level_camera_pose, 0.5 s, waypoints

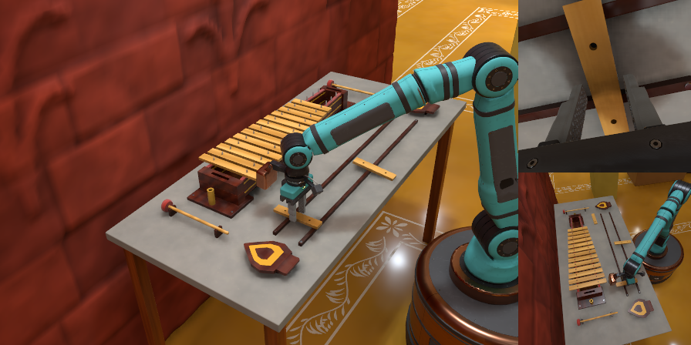R 62 1009 1257, 0 100 0, -59 0 -80, 40. Base. Camera 1800, -3 56 83, 100 5 0
R516752564500600500441500420040 B500500500

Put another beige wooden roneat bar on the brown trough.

R516753564499600500441500419000
